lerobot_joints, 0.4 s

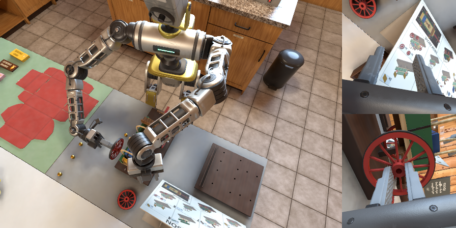R joints 48 48 -79 64 -1 64 146, 493 -171 70, 21 98 -2, 1 2 100, 19. L joints 109 0 -118 47 -71 78 -115, 616 56 236, 24 10 -97, -38 92 0, 46. Torso joints 383. Base. Camera 721 146 953, -47 -9 -88, -22 97 2
{"right_j1.pos": 47.6, "right_j2.pos": 48.2, "right_j3.pos": -79.0, "right_j4.pos": 64.1, "right_j5.pos": -1.5, "right_j6.pos": 63.7, "right_j7.pos": 145.9, "right_grip.pos": 18, "left_j1.pos": 108.8, "left_j2.pos": 0.4, "left_j3.pos": -118.0, "left_j4.pos": 46.6, "left_j5.pos": -70.9, "left_j6.pos": 77.6, "left_j7.pos": -115.5, "left_grip.pos": 41, "t1.pos": 383.2, "forward.pos": 0.0, "left.pos": 0.0, "turn_left.pos": 0.0}

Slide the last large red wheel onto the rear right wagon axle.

{"right_j1.pos": 47.5, "right_j2.pos": 47.8, "right_j3.pos": -80.2, "right_j4.pos": 65.0, "right_j5.pos": 2.0, "right_j6.pos": 61.7, "right_j7.pos": 143.4, "right_grip.pos": 10, "left_j1.pos": 108.8, "left_j2.pos": 0.4, "left_j3.pos": -118.0, "left_j4.pos": 46.6, "left_j5.pos": -70.9, "left_j6.pos": 77.5, "left_j7.pos": -115.4, "left_grip.pos": 41, "t1.pos": 383.2, "forward.pos": 0.0, "left.pos": 0.1, "turn_left.pos": 0.0}
